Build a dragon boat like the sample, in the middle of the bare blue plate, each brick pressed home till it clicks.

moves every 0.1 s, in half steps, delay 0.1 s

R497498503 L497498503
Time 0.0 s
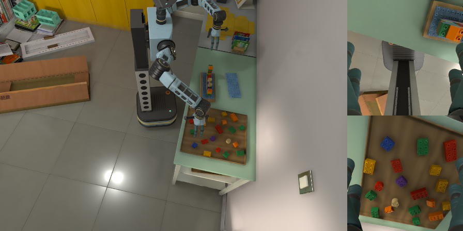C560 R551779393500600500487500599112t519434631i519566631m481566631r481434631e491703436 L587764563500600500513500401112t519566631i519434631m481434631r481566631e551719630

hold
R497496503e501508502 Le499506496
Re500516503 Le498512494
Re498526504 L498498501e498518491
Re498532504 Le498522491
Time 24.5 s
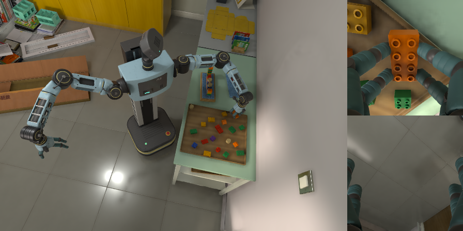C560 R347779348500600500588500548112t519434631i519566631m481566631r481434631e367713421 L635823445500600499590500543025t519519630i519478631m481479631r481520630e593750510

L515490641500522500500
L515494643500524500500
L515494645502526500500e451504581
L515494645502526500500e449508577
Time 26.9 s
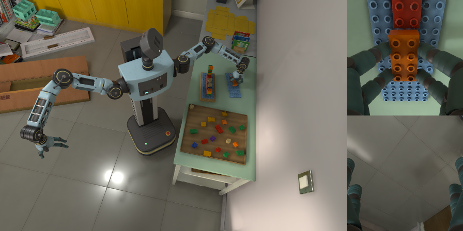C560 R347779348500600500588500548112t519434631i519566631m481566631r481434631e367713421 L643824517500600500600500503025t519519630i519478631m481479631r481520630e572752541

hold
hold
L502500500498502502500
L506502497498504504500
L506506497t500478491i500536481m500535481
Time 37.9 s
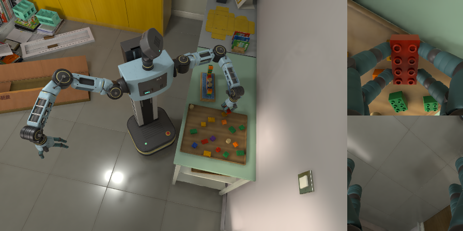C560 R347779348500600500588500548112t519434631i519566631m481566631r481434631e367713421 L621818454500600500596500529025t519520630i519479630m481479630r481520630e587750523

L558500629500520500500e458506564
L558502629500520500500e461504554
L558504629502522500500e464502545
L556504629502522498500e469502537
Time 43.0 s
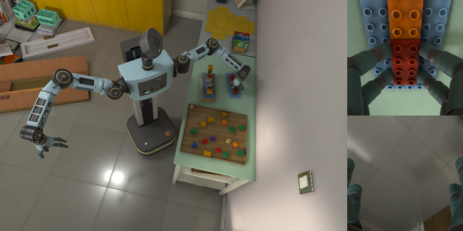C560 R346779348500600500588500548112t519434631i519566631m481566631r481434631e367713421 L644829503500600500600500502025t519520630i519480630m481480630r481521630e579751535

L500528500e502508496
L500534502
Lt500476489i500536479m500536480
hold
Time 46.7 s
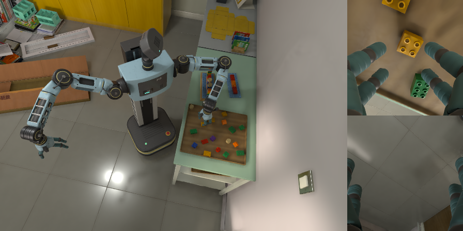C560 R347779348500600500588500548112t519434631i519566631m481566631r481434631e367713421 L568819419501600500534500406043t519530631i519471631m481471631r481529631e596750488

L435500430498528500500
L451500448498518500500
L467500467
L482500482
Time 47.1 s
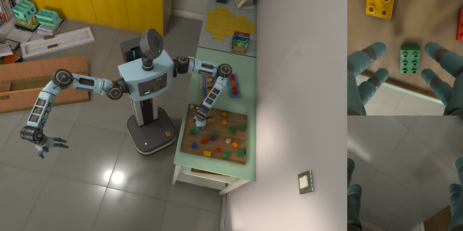C560 R346779348500600500588500548112t519434631i519566631m481566631r481434631e367713421 L559819408501600500521500402043t519530631i519471631m481471631r481529631e595750475

hold
hold
L500500502
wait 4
L502500504
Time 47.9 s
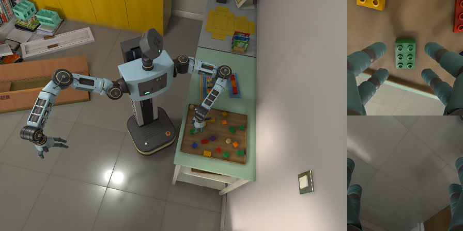C560 R347779348500600500588500548112t519434631i519566631m481566631r481434631e367713421 L558819407500600500521499402043t519530631i519471631m481471631r481529631e594750473

hold
L502500504
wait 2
L494506501
L488514499
L484528497
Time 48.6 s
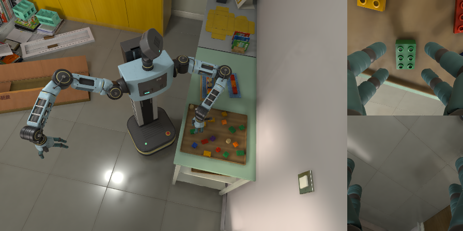C560 R347779348500600500588500548112t519434631i519566631m481566631r481434631e367713421 L558819407500600500521500402043t519530631i519471631m481471631r481529631e594750473

L484540497
L488546497
L492546501500500502500t500493500i500506500m500506500r500494500
L496538502t500497499i500504499m500504499r500496499
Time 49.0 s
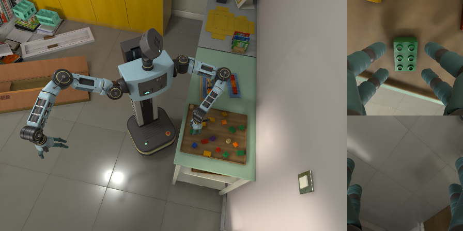C560 R347779348500600500588500548112t519434631i519566631m481566631r481434631e367713421 L555826406500600500521500402042t519529631i519471631m481471631r481529631e593753470

L498528504t500488497i500518496m500517496r500483496
L500514502500500500500t500495500i500505500m500504500r500495500
L500506502i500499501m500499501r500501501
Lt500493498i500512497m500512497r500488497
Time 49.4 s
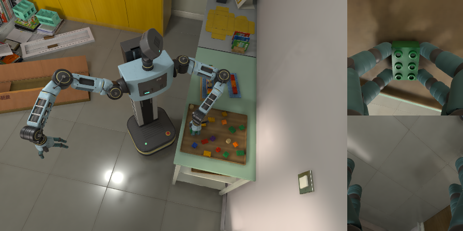C560 R346779348500600500588500548112t519434631i519566631m481566631r481434631e367713421 L555830407500600500521500402029t519522631i519477631m481477631r481523631e593755470

L500502502t500483493i500528488m500528488r500472488
L502488502t500475488i500539478m500539479r500462479
L502472504m500537479
L511452515500496500500
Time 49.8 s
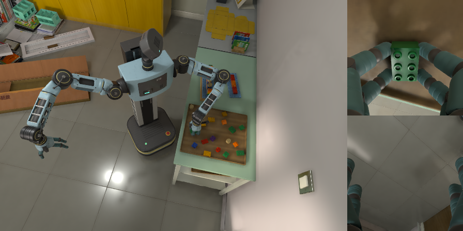C560 R347779348500600500588500548112t519434631i519566631m481566631r481434631e367713421 L555829407500600500521500402025t519520630i519479630m481479630r481520630e593754470

L523440530500490500500t499477490
L545440556500482500500r500464480
L565452578500474500500
L583468597500468500500
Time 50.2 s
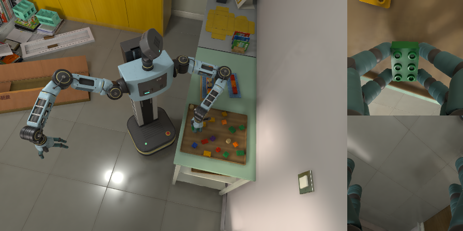C560 R346779348500600500588500548112t519434631i519566631m481566631r481434631e367713421 L559820412500600500527500404025t518520630i519479630m481479630r481520630e596751481

L590484608500466500500
L593492612502464500500
L593498614502464500500
L593500616502464500500
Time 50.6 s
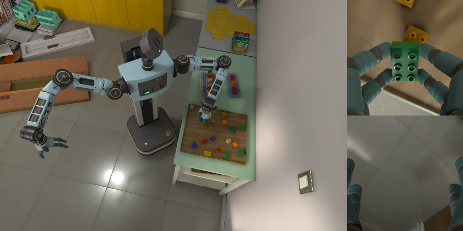C560 R347779348500600500588500548112t519434631i519566631m481566631r481434631e367713421 L573817428500600499544500410025t518520630i519479630m481479630r481520630e595750504

L591502616502462500500
L591502618502462500500
Re500500498 L589500618502462500500e438504612
L589500620502464498500
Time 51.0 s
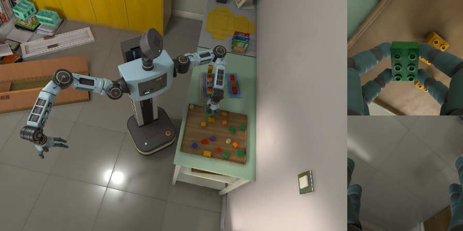C560 R347779348500600500588500548112t519434631i519566631m481566631r481434631e367713421 L588818447499600499562500422025t518520630i519479630m481479630r481520630e587750525

L585500621502464498500
L583502623502464500500
L583500623502464500500e438504564
L581500623502464500500e439506558
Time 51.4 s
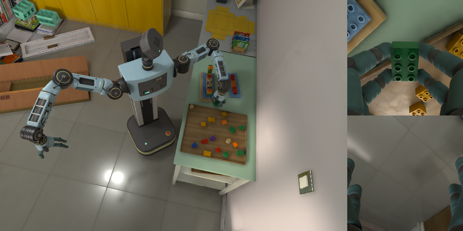C560 R347779348500600500588500548112t519434631i519566631m481566631r481434631e367713421 L604817468499600500578500438025t518520630i519479630m481479630r481520630e576750538

L580500625502464498500
L576502626502462498500
L574502628502462498500
L572500628502462500500e464500525
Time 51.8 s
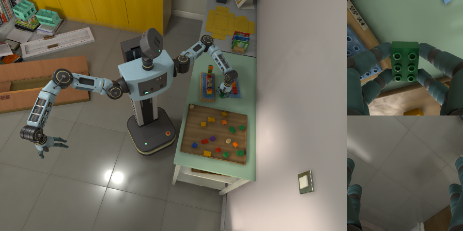C560 R347779348500600500588500548112t519434631i519566631m481566631r481434631e367713421 L615817486500600500588500453025t518520630i519479630m481479630r481520630e567751545

L570500630500464500500e468504521
L568500632502464500500e477506514
L566500633502464498500e485502509
L566500633502462498500e496504502
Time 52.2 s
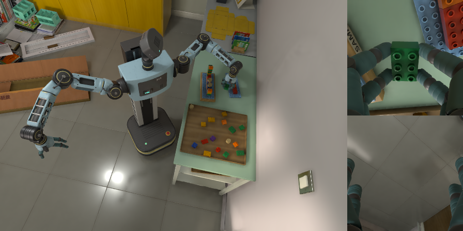C560 R347779348500600500588500548112t519434631i519566631m481566631r481434631e367713421 L626817507499600499596501472025t518520630i519479630m481479630r481520630e563751548

L564500631502464498500
L562502625502464498500
L557504617502468498500
L549508600502474498500
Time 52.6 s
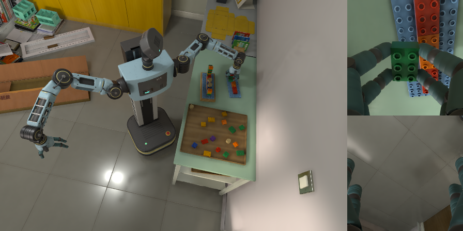C560 R347779348500600500588500548112t519434631i519566631m481566631r481434631e367713421 L636818527499600499600501492025t518520630i519479630m481479630r481520630e564752547

L539512581502480500500
L527516554
L517520531e515512489
L507518511
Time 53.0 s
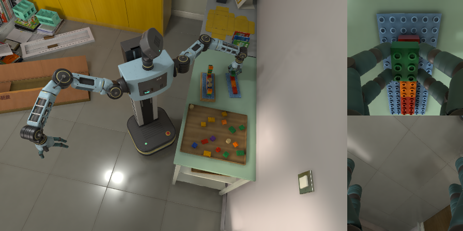C560 R347779348500600500588500548112t519434631i519566631m481566631r481434631e367713421 L642820540499600499600501503025t518520630i519479630m481479630r481520630e568752545

L502514504
hold
hold
Lt501478490i499537478r499464479
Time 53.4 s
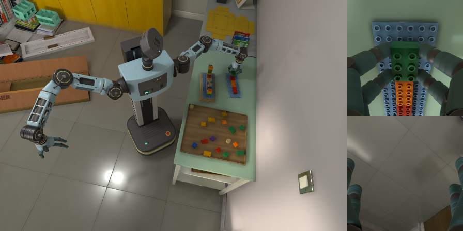C560 R347779348500600500588500548112t519434631i519566631m481566631r481434631e367713421 L643822541499600500600501503025t518520630i519479630m481479630r481520630e568753545

hold
hold
L500500500
hold
L500500498
L500500496
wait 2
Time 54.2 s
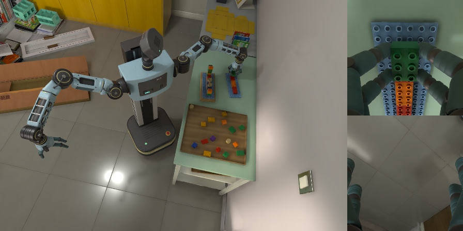C560 R347779348500600500588500548112t519434631i519566631m481566631r481434631e367713421 L643822541499600500600501503025t519520630i519479630m481479630r481520630e568753545

hold
L498502502
L498504502
L498506502
L498508500
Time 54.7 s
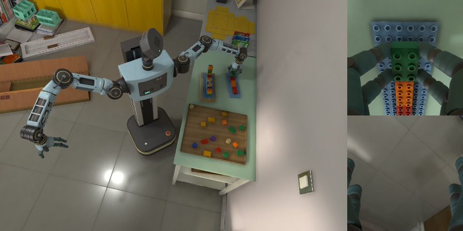C560 R347779348500600500588500548112t519434631i519566631m481566631r481434631e367713421 L643823541499600500600501503025t519520630i519479630m481479630r481520630e568754545

L500508500
L500508500
L500510500
L500510500
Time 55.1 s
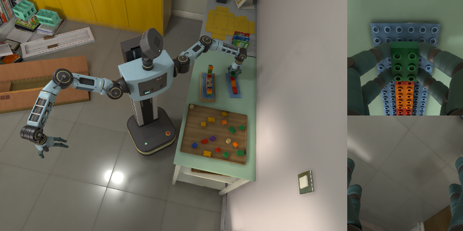C560 R347779348500600500588500548112t519434631i519566631m481566631r481434631e367713421 L643824541499600500600501503025t519520630i519479630m481479630r481520630e568754544

hold
hold
hold
L500510500
L500516500
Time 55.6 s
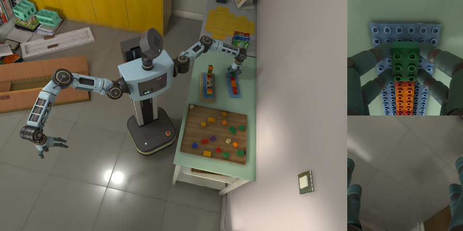C560 R346779348500600500588500548112t519434631i519566631m481566631r481434631e367713421 L643824541500600500600500503025t519520630i519479630m481479630r481520630e568754544

L500520500
L500522500
hold
Lt499477489i500536480m500535480r500464480
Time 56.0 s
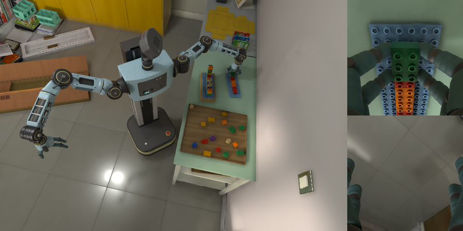C560 R346779348500600500588500548112t519434631i519566631m481566631r481434631e367713421 L642825541500600500600500503024t519521630i519480630m481480630r481521630e569754544

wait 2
L500510500
L500502500t500482493i500528487m500528487r500471487
L500500500t500494498i500510497m500510497r500490497
L500498500t500501500i500499500m500499500r500501500
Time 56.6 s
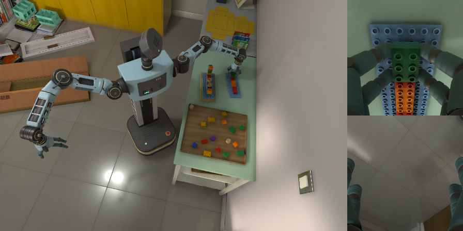C560 R346779348500600500588500548112t519434631i519566631m481566631r481434631e367713421 L642825541500600500600500503025t519521629i519480630m481480630r481521630e568754544

Lt500503500i500497500m500497500r500503500
L498496500t500504500i500496500m500496500r500504500
L498486500
L498472498t500501500
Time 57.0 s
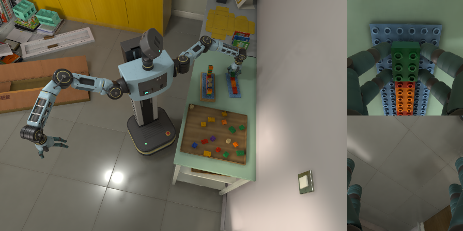C560 R347779348500600500588500548112t519434631i519566631m481566631r481434631e367713421 L642825541499600500600501503033t519525629i519476630m481476630r481525630e568753545

L495456490500502500500t500502501i500497501m500497501r500503501
L490448477500506500500t500503501i500496501m500497501r500503501e487492509
L478452452500518500500t500503501m500496501
L467464425500530500500r500502500
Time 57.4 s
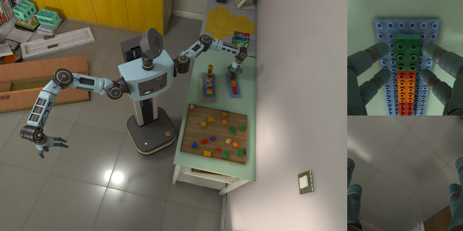C560 R347778348500600500588500548112t519434631i519566631m481566631r481434631e367712421 L641818539500600500600500501039t519528630i519473631m481473631r481528631e566752546

L457478405500540500500
L452490394500546500500i500499500
L450498390500548500500e491498507
L448504388498548500500e496506502
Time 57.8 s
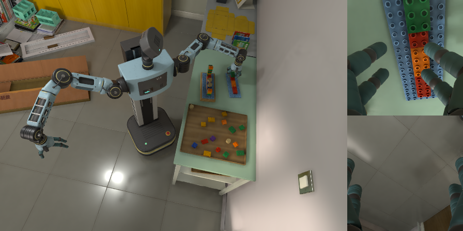C560 R347779348500600500588500548112t519434631i519566631m481566631r481434631e367712421 L635814524500600501598500479041t519529631i519471631m481471631r481529631e563750548

L447506386498548502500
L449506386498548502500
L449506386498550502500
L450506388498550502500
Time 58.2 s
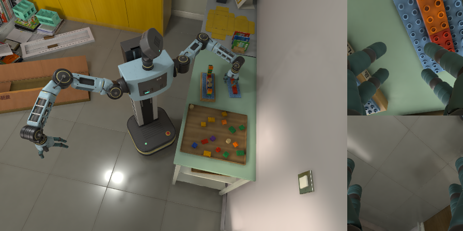C560 R347779348500600500588500548112t519434631i519566631m481566631r481434631e367713421 L627815506501600501589500454042t519529631i519471631m481471631r481529631e564750547

L448506388498550502500e530500479
L448508388498550500500e534506475
L448508388500548500500
L450506388500548500500
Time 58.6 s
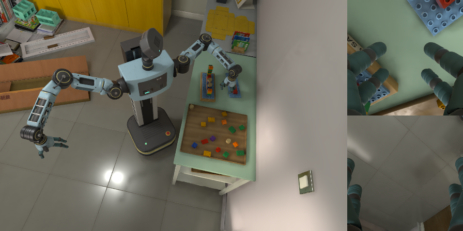C560 R347779348500600500588500548112t519434631i519566631m481566631r481434631e367713421 L618816488500600501572500431042t519529631i519471631m481471631r481529631e570750544

L450506388498548502500
L450506388498550502500
L450506390498550502500
L450506390498548500500
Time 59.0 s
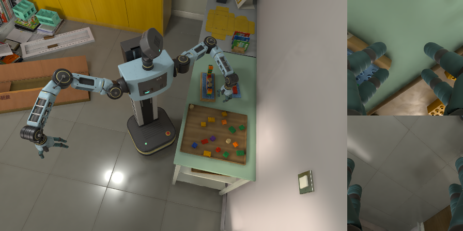C560 R347779348500600500588500548112t519434631i519566631m481566631r481434631e367713421 L610817469500600501551501414042t519529631i519471631m481471631r481529631e579750535

L450506390498548500500
L448506390498548500500
L450506392498548500500
L452506396498546500500
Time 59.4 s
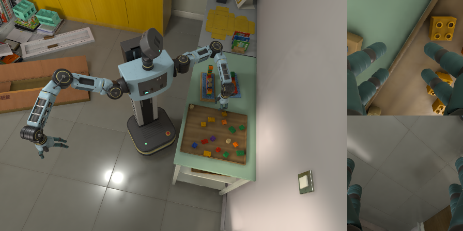C560 R347779348500600500588500548112t519434631i519566631m481566631r481434631e367713421 L602818451500600501525501403042t519529631i519471631m481471631r481529631e588750523

L457506405498540500500
L463504421498530500500
L471502442500518500500
L480500462500510500500
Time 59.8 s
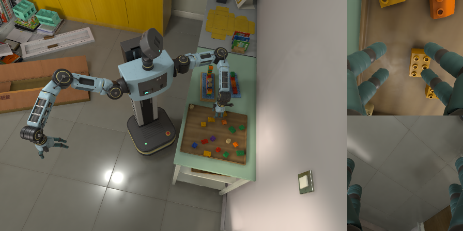C560 R347779348500600500588500548112t519434631i519566631m481566631r481434631e367713421 L595819435501600501503501400042t519529631i519471631m481471631r481529631e593750510

L488500479
hold
L500500498498500500500
hold
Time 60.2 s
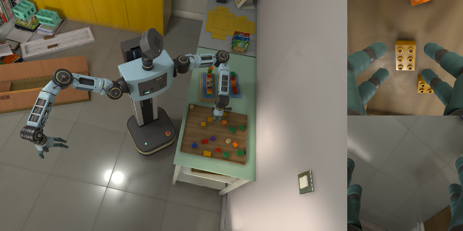C560 R347779348500600500588500548112t519434631i519566631m481566631r481434631e367713421 L593819432501600501501501400042t519529631i519471631m481471631r481529631e594750507

hold
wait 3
L498498504
hold
hold
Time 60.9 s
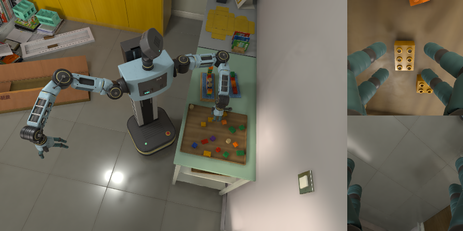C560 R347779348500600500588500548112t519434631i519566631m481566631r481434631e367713421 L593819432500600500501500400042t519529631i519471631m481471631r481529631e594750507

L500500504
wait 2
L494504503
L486512501
L480526502
L478538502
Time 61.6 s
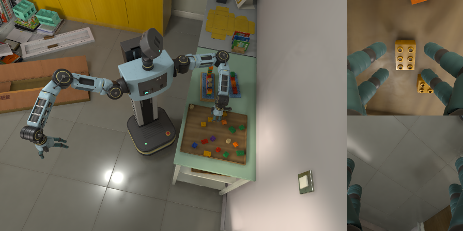C560 R347779348500600500588500548112t519434631i519566631m481566631r481434631e367713421 L592821432501600500501500400042t519529631i519471631m481471631r481529631e594751507

L482546502500500502500
L488546501t500495500i500506500m500506500r500494500
L496538502t500498500i500504500m500504500r500496500
L498526502t500489498i500517496m500517496r500483496
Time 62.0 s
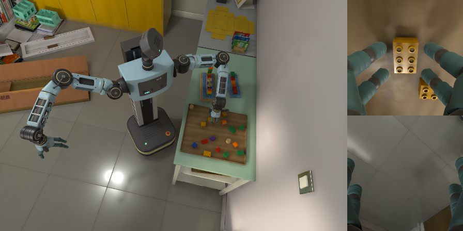C560 R347779348500600500588500548112t519434631i519566631m481566631r481434631e367713421 L590828432500600500501500400037t519527631i519473631m481473631r481527631e594752505

L500516502t500496500i500505500m500505500r500495500
Lt500497501i500504501m500500501r500500501
L500504502t500493498i500512496m500513496r500487496
L500500502t500483493i500528487m500529487r500471487
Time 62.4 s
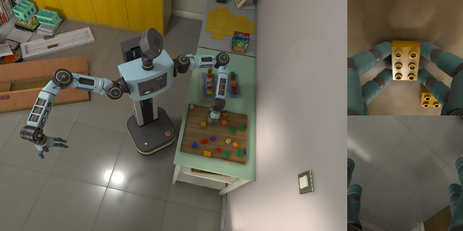C560 R347779348500600500588500548112t519434631i519566631m481566631r481434631e367713421 L590830432500600500501500400028t519523631i519478631m481477631r481523631e594752505

L500486502t500475488i500538478m500539478r500461478
L503470506
L508450517500492500500t500477490r500463479
L517438537500484500500
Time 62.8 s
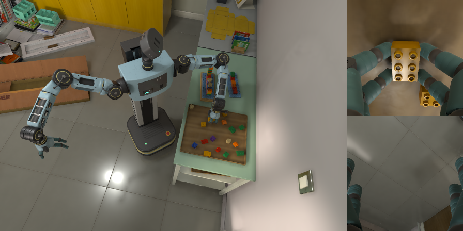C560 R347779348500600500588500548112t519434631i519566631m481566631r481434631e367713421 L590828432500600500501500400025t519521629i519480630m481479630r481520630e594752506

L532440561500470500500
L546452582500460500500
L553468598500452500500e456496594
L558482605500450500500e452502593
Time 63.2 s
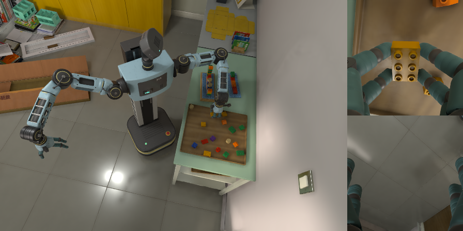C560 R347779348500600500588500548112t519434631i519566631m481566631r481434631e367713421 L595819442500600500518500402025t519521630i519480630m481479630r481521630e590750519

Re500508500 L558490607500448500500e448506587
L558494609502448500500e445504577
L558496609502448500500e446506569
L558498609502450500500e447500563
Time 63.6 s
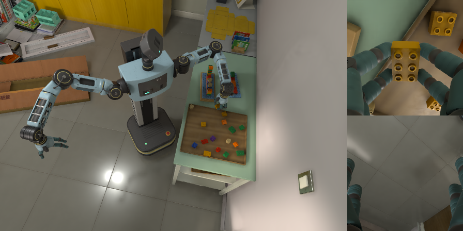C560 R347779348500600500588500548112t519434631i519566631m481566631r481434631e367713421 L605817459500600500546500411025t519521630i519480630m481479630r481520630e581750533

L558498607500450500500e449500555
L558498609500450500500e452500547
L558496609502448500500e455502540
L558496609502448500500e463502532
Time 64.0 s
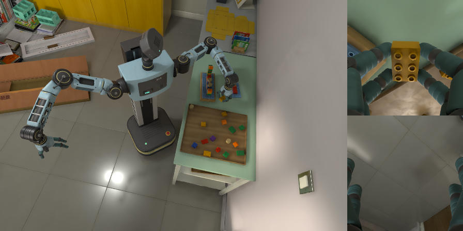C560 R347779348500600500588500548112t519434631i519566631m481566631r481434631e367713421 L614816476499600499569500427025t519521630i519480630m481479630r481520630e573751541

L560496607502448500500e466502527
L560498607502450500500e470504523
L558496607502450498500
L558498607502450498500
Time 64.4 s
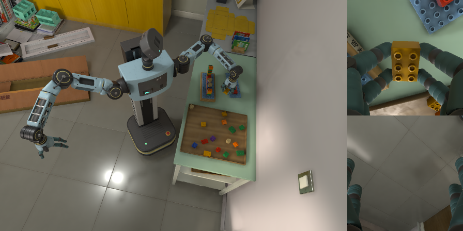C560 R347779348500600500588500548112t519434631i519566631m481566631r481434631e367713421 L624816494499600499587500450025t519521630i519480630m481479630r481520630e568751545

L558498607502448498500
L558498607500448500500
L558498607500450500500e504504498
L558500603502452500500e509506493
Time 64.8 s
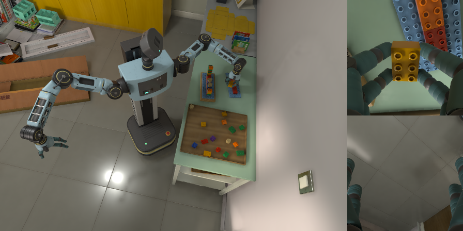C560 R347779348500600500588500548112t519434631i519566631m481566631r481434631e367713421 L633815511499600499597500478025t519521630i519480630m481479630r481520630e566751546

L553504592502458500500
L543508576502468498500
L529516552502480498500
L517520529
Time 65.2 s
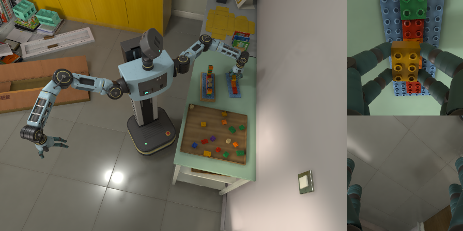C560 R347779348500600500588500548112t519434631i519566631m481566631r481434631e367713421 L641816526499600499600501500025t519521630i519480630m481479630r481520630e568752545

L507518511
L502514504
hold
hold
